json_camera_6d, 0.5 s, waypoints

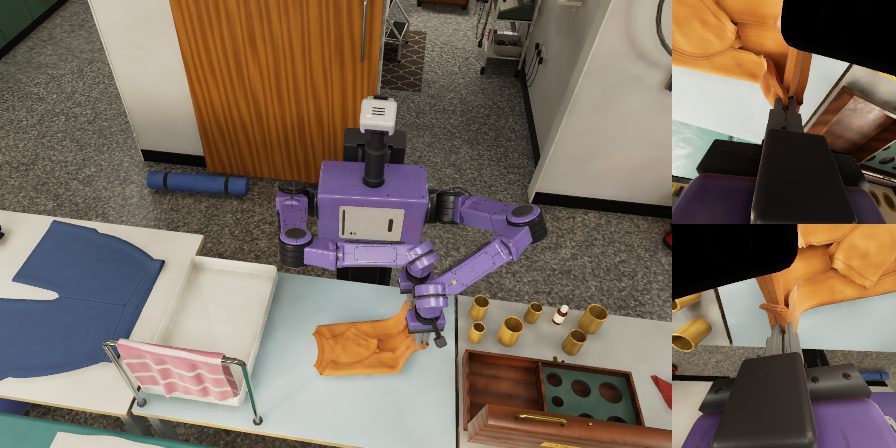R 226 228 1521, 0 68 73, -100 6 -6, 6. L 236 322 1433, -1 68 74, 100 -6 7, 6. Base. Camera 2215, 1 -68 -73
{"right": {"position": [0.226, 0.228, 1.521], "rotation": [0.085, 0.729, -0.679, -0.996, 0.061, -0.060], "gripper": 0.006}, "left": {"position": [0.236, 0.322, 1.433], "rotation": [-0.089, -0.734, 0.674, 0.996, -0.059, 0.067], "gripper": 0.006}, "base": [0.000, 0.000, 0.000]}

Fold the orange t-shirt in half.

{"right": {"position": [0.160, 0.217, 1.501], "rotation": [0.086, 0.735, -0.673, -0.996, 0.090, -0.029], "gripper": 0.005}, "left": {"position": [0.171, 0.312, 1.413], "rotation": [-0.090, -0.735, 0.672, 0.995, -0.091, 0.033], "gripper": 0.005}, "base": [0.000, 0.000, 0.001]}
